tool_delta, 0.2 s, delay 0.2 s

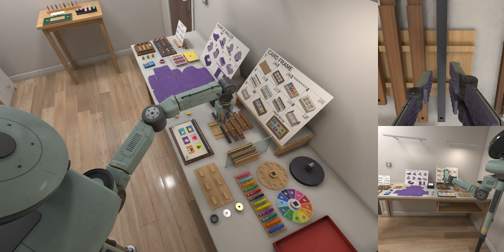R 149 851 727, 0 100 0, -94 0 -34, 24. Base. Camera 920, -3 77 63, 100 4 0

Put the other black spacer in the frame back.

R498501535500500500500
